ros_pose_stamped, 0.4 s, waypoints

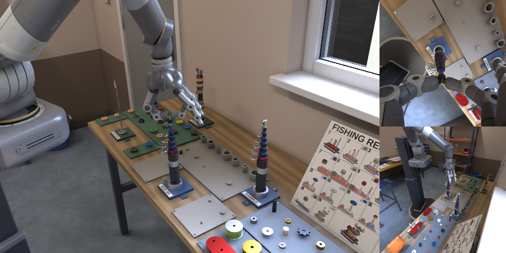R 462 -159 272, 4 -5 -100, 59 -81 6, 9, tips 0 -19 158, 30 97 176, 0 13 160, -30 95 176. Base. Camera -266 -850 763, 68 57 -46, 63 -78 -4
pose: {position: {x: 0.4624, y: -0.1587, z: 0.2720}, orientation: {x: 0.951, y: 0.309, z: 0.011, w: 0.030}}
gripper: {position: 0.0085}
thumb: {thumb_x: 0.0000, thumb_y: -0.0186, thumb_z: 0.1583}
index: {index_x: 0.0303, index_y: 0.0968, index_z: 0.1759}
middle: {middle_x: 0.0000, middle_y: 0.0132, middle_z: 0.1603}
ring: {ring_x: -0.0303, ring_y: 0.0948, ring_z: 0.1762}
base: {forward: 0.0000, left: 0.0000, turn_left: 0.000}

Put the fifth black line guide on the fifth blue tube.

pose: {position: {x: 0.4625, y: -0.1587, z: 0.2551}, orientation: {x: 0.951, y: 0.309, z: 0.012, w: 0.030}}
gripper: {position: 0.0000}
thumb: {thumb_x: 0.0000, thumb_y: -0.0140, thumb_z: 0.1559}
index: {index_x: 0.0303, index_y: 0.0965, index_z: 0.1761}
middle: {middle_x: 0.0000, middle_y: 0.0068, middle_z: 0.1570}
ring: {ring_x: -0.0303, ring_y: 0.0955, ring_z: 0.1764}
